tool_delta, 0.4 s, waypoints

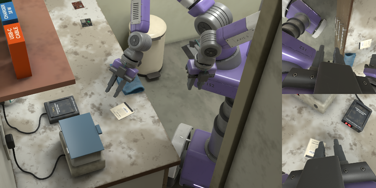R -67 1230 1140, -45 79 -41, -85 -24 46, 27. L 235 1135 1094, -10 99 12, -98 -8 -16, 27. Camera 2164, 3 74 68, 100 -4 0

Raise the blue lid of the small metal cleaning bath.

R561457528480521532500 L548411454507510507500
